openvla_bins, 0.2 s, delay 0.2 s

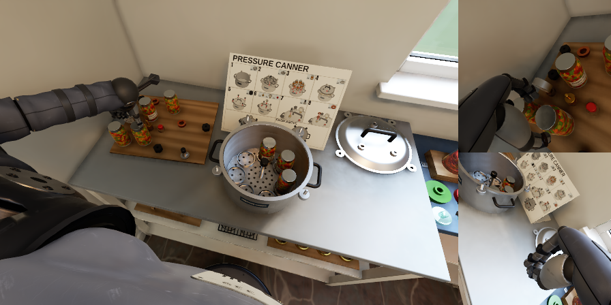R 487 123 446, -1 55 83, -42 -76 50, 0, tips 14 42 123, 23 49 125, 6 50 125, -10 42 60, -21 40 54. L -339 -118 778, 0 55 83, 73 57 -38, 59, tips 15 -10 125, 24 -83 126, 7 -84 125, -10 -40 66, -21 -39 59. Base. Head 25 57. Camera 724, 0 -55 -84

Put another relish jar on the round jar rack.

128 128 128 128 128 128 0 128 128 128 128 128 128 128 128 128 128 128 128 128 128 128 128 135 138 128 128 128 157 128 128 128 128 128 128 128 128 128 128 128 128 128 128 128 128 128 128 128 128
